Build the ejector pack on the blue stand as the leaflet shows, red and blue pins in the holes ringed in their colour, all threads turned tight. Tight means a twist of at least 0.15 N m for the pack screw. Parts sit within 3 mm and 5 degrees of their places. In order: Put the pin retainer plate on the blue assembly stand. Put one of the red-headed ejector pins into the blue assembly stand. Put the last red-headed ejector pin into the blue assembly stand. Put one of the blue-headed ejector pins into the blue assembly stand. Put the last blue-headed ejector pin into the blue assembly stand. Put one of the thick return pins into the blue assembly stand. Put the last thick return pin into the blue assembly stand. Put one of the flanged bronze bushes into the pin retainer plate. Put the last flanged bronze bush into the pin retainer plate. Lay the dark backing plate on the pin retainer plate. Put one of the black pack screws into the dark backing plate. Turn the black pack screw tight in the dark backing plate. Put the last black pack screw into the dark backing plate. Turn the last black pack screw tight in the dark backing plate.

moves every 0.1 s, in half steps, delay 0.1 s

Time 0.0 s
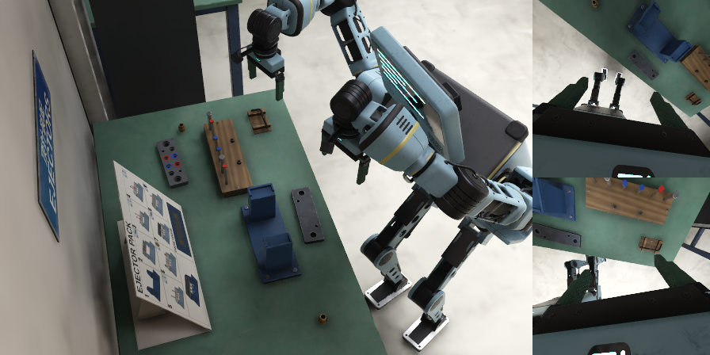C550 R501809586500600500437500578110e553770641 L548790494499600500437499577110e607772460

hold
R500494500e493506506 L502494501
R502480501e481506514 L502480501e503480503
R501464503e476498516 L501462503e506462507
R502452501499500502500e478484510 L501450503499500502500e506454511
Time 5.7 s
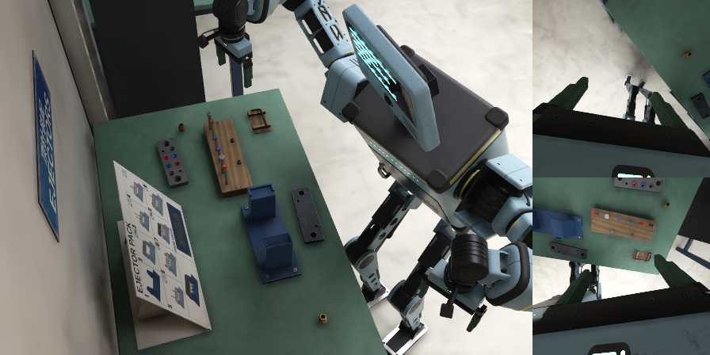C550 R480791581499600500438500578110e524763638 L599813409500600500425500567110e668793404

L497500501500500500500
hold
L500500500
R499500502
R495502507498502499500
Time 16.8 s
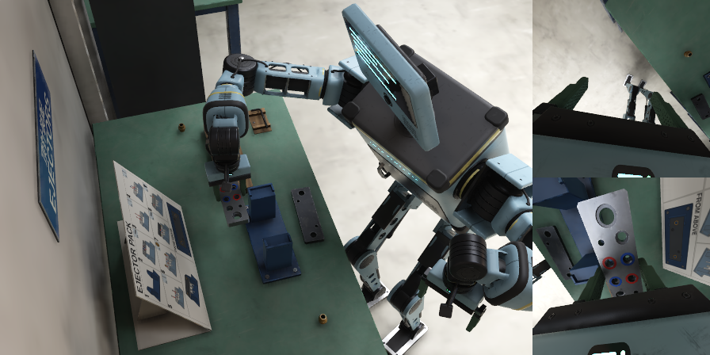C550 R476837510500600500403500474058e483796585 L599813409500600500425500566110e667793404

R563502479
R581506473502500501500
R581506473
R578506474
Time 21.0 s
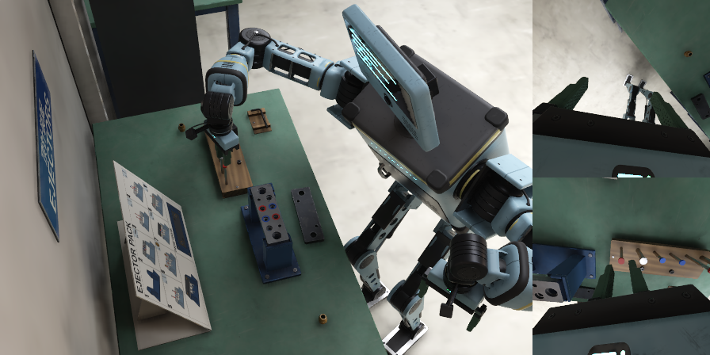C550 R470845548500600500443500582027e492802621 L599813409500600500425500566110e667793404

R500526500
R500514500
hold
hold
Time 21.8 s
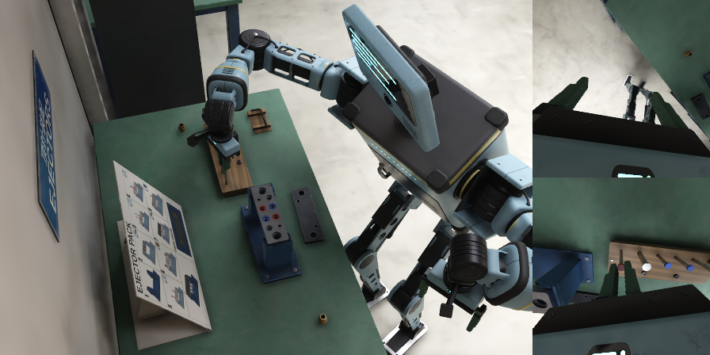C550 R470851548500600500443500582012e492803622 L599813410500600500425500566110e667793404

hold
hold
R501474498
R501446498
R502424496
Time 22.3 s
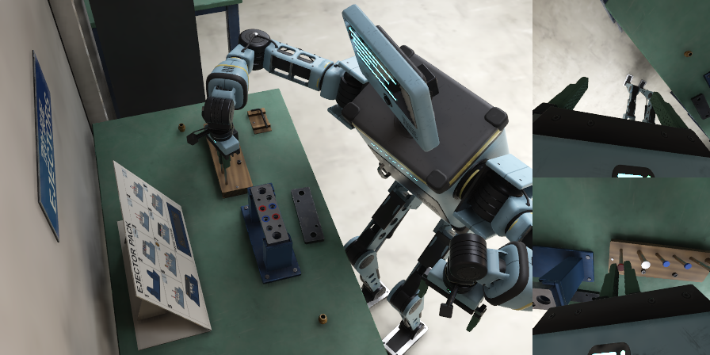C550 R470847548500600500443500582011e492803621 L599813410500600500425500566110e667793404

R505414493
R511406485
R518402473e489454463
R529410458e487454453
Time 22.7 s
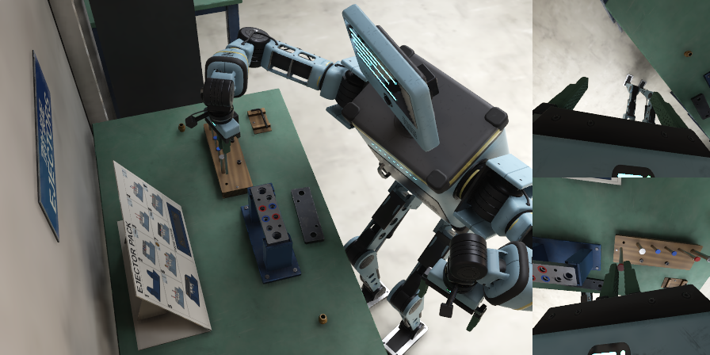C550 R472828546500600500443500582011e491798618 L599813410500600500425500566110e667793404

R541424443e485456442
R550446428
R556462419
R560482414
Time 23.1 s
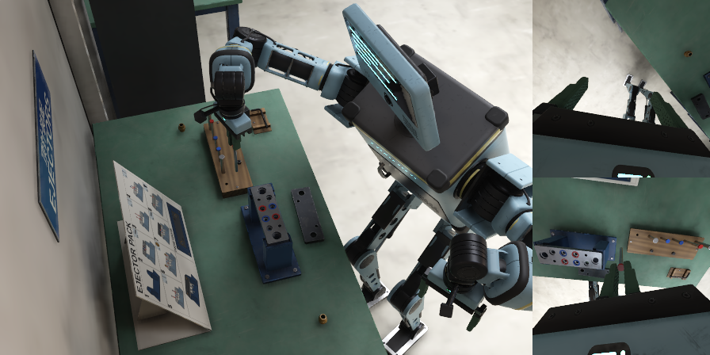C550 R481814533500600500443500582011e488788606 L599813410500600500425500566110e667793404

R562494413e493474423
R563504412e498474423
R562504413
R562506413
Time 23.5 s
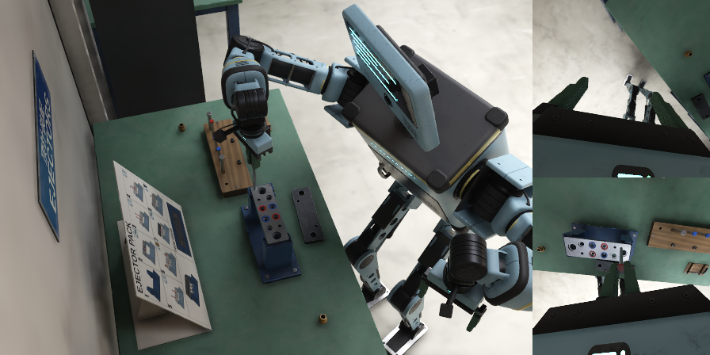C550 R495812514500600500443500582011e486782588 L599813410500600500425500566110e667793404

R558508418
R545518439
R528526464
R511520485
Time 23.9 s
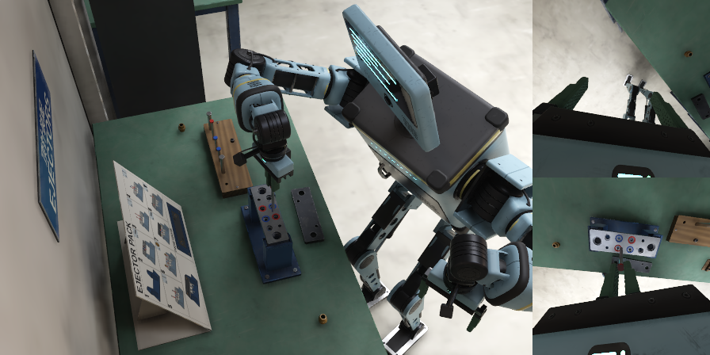C550 R506815499500600501443500582011e487780571 L599813409500600500425500566110e667793404

R502506496
hold
hold
R502504501
R502510501
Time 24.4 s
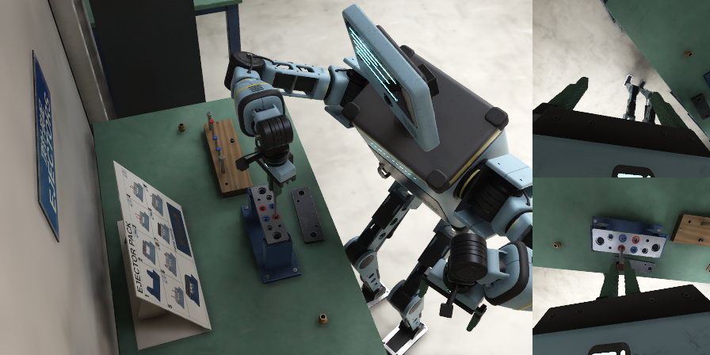C550 R507817498500600500443500582011e487781569 L599813410500600500425500566110e667793404

R502512501
R500510500
R500510500e500498506
R500508500
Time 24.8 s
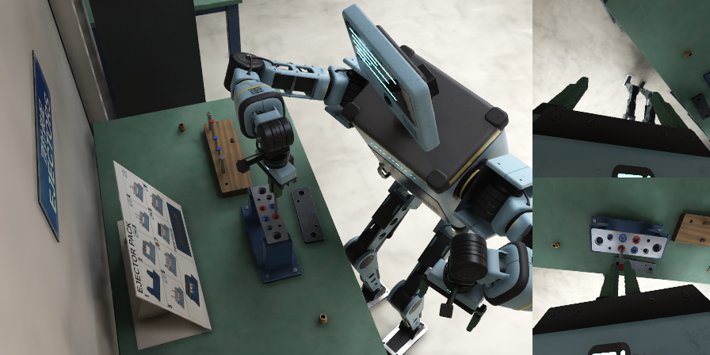C550 R507819498500600500443500582011e487782569 L599813410500600500425500566110e667793404

R500504500
hold
hold
hold
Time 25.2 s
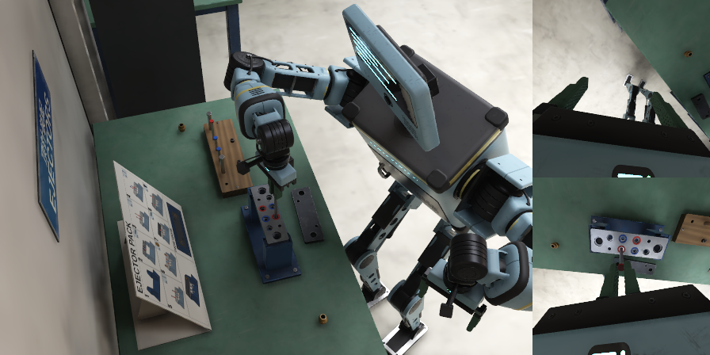C550 R507820498500600500443500582011e487782570 L599813409500600500425500566110e667793404

R500528500
R502558501
R502574501
R500572500
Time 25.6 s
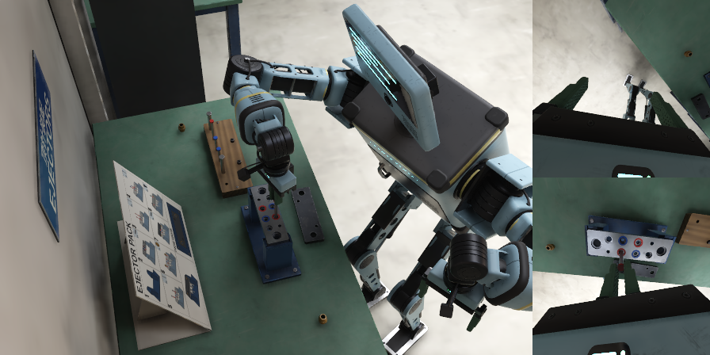C550 R507829498500600500443500582011e486785570 L599813409500600500425500566110e667793404

R500568500
R502558501e494524504
R502542501e497514503
R500524500
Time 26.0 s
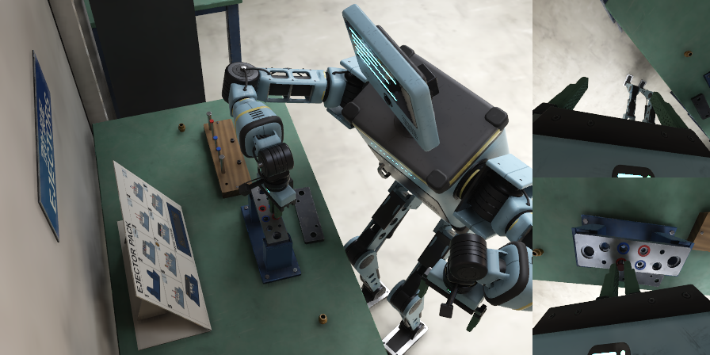C550 R507842498500600500443500582011e484792571 L599813410500600500425500566110e667793404

R500510500
R502504501
hold
hold
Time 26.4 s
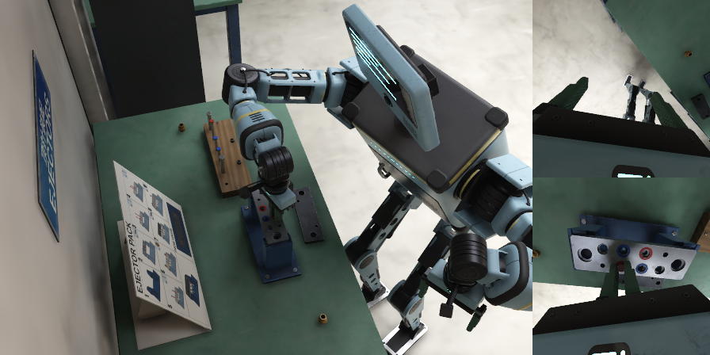C550 R507845498500600500443500582011e484793571 L599813409500600500425500566110e667793404

R501500498500500500510
R500500500500500500507
R500500500
hold
hold
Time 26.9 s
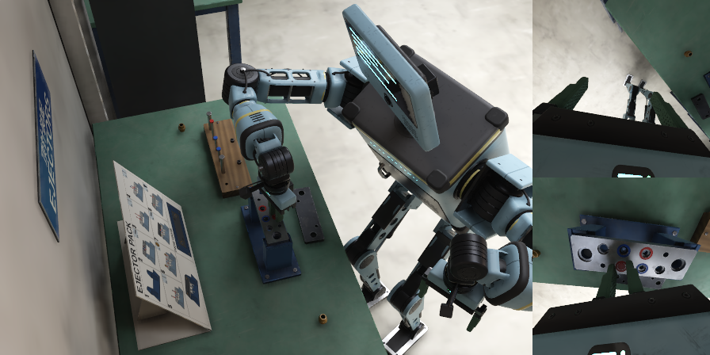C550 R507845498500600500443500582018e484793571 L599813409500600500425500566110e667793404

hold
R496474509
R489450521500500500509
R475454550
R460474579
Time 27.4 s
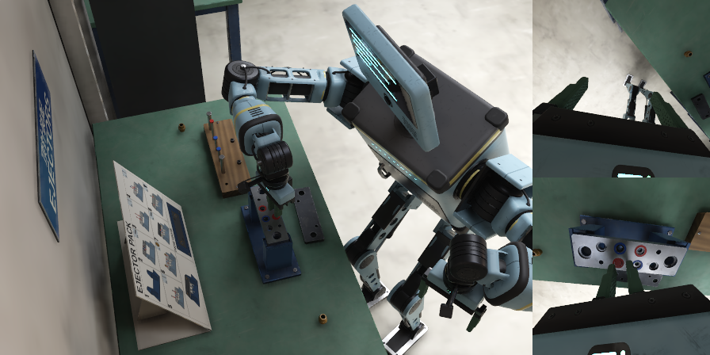C550 R506839500500600500443500582022e484791573 L599813409500600500425500566110e667793404

R452490593e501508602
R451500597e508508605
R452504595
R452504595
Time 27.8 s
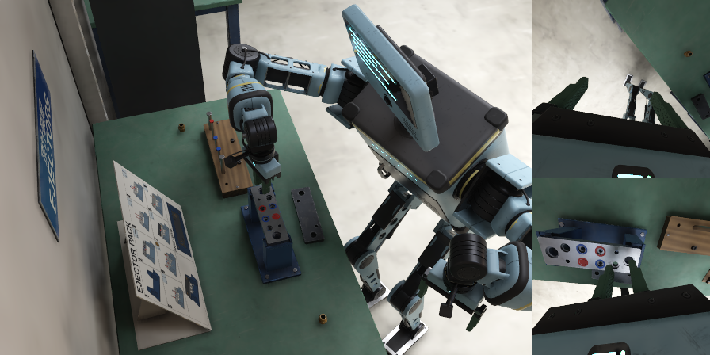C550 R497836519500600499443501582027e484792594 L599813410500600500425500566110e667793404

R453506597
R453504597
R452504595
R452504595
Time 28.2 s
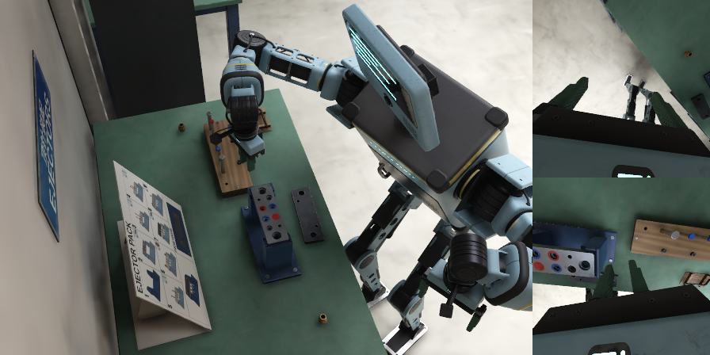C550 R486837539500600499443501582027e489798615 L599813410500600500425500566110e667793404

R452504595
R451504597
R453504597
R453504597502502501500
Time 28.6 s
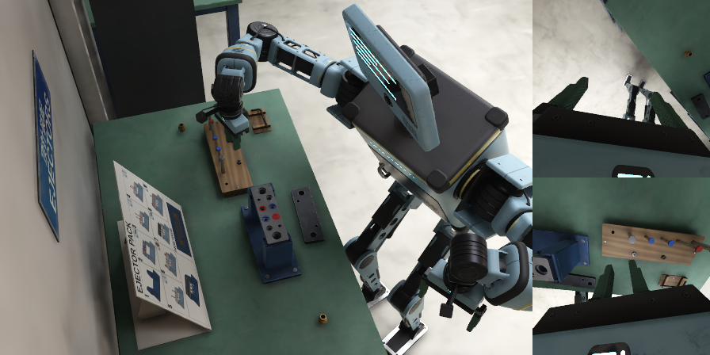C550 R476838560500600499443501582027e498803631 L599813410500600500425500566110e667793404

R451504597
R452504593
R452508593
R457514586
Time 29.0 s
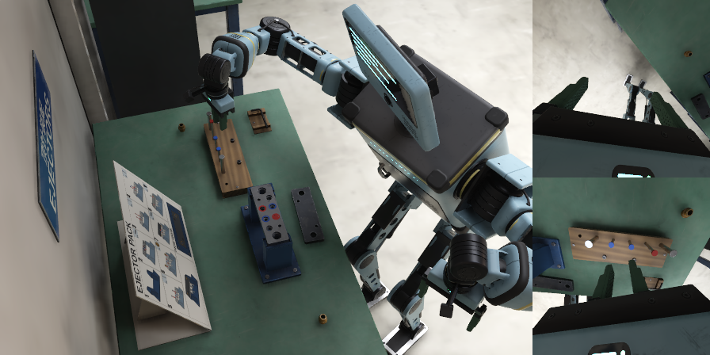C550 R465839581500600499444501583027e507806642 L599813410500600500425500566110e667793404

R471528559
R485538531
R494528510
hold
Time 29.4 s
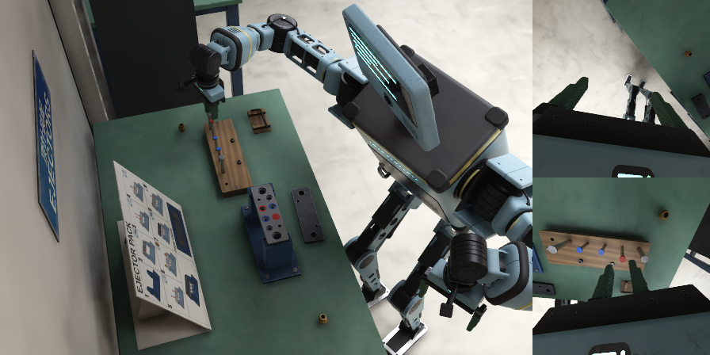C550 R459845594500600500444500583027e512807646 L599813410500600500425500566110e667793404

hold
hold
R500512500
R501526498
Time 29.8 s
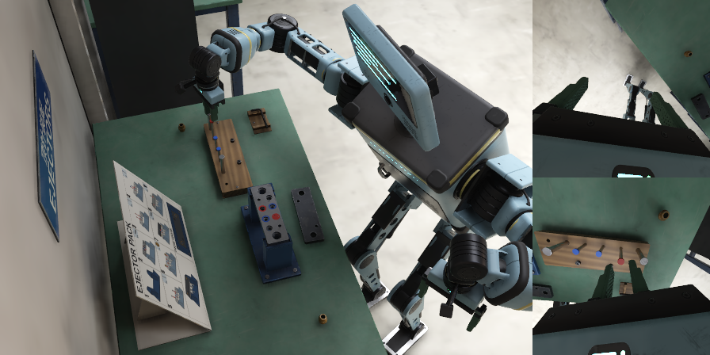C550 R458846595500600500444500583027e513808647 L599813410500600500425500566110e667793404

R501528498
R500520500
R500510500
hold
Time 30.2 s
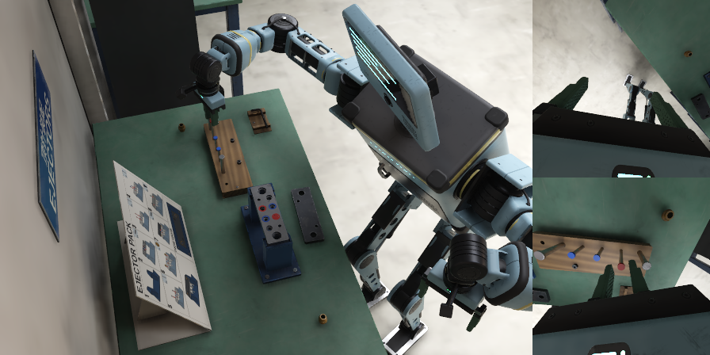C550 R458851595500600500444500583027e513808647 L599813410500600500425500566110e667793404

hold
R500500500500500500473
hold
hold
hold
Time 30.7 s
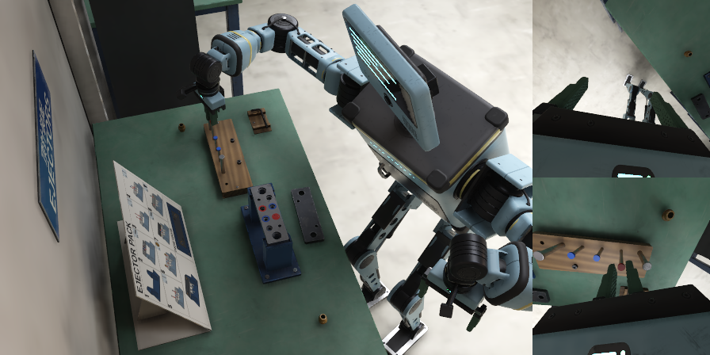C550 R458851595500600500444500583012e513808647 L599813410500600500425500566110e667793404

hold
hold
R500476500
R501448498
R500424494
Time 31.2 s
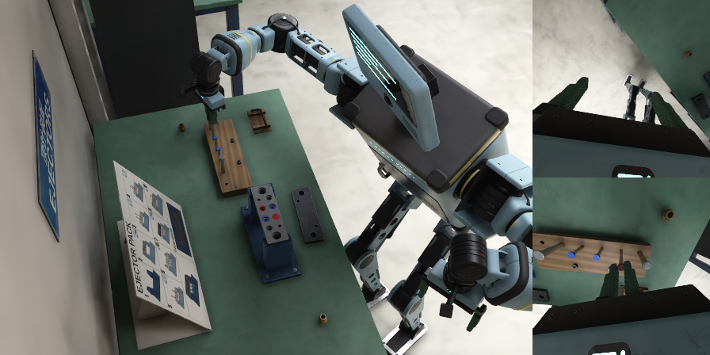C550 R458850595500600500444500583011e513808647 L599813410500600500425500566110e667793404

R503418493
R504440491
R504466491
R504480491
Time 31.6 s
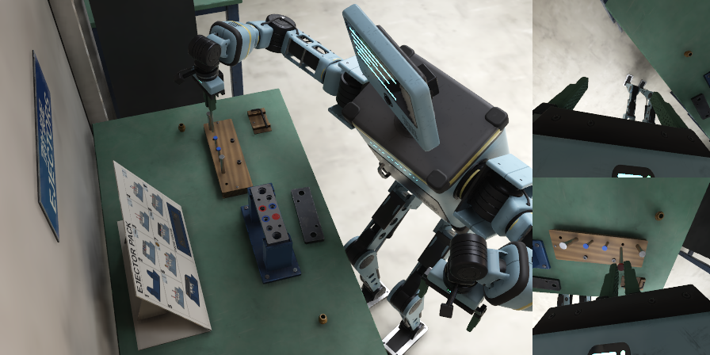C550 R459834593500600500444500583011e510806644 L599813409500600500425500566110e667793404

R505482489
R505482489
R504480491
R504480491
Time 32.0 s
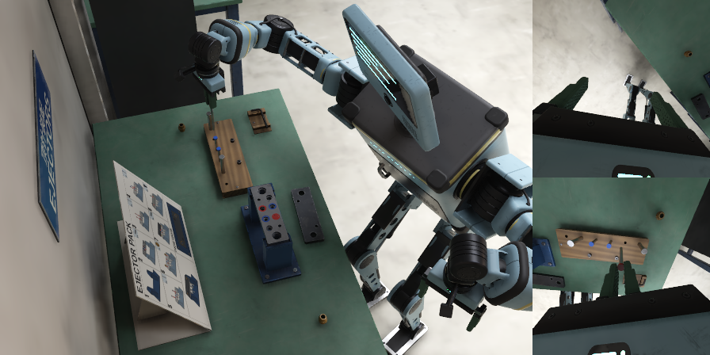C550 R460830591500600500444500583011e508805643 L599813410500600500425500566110e667793404

R505482489
R503482488
R506480485e489490489
R512474470
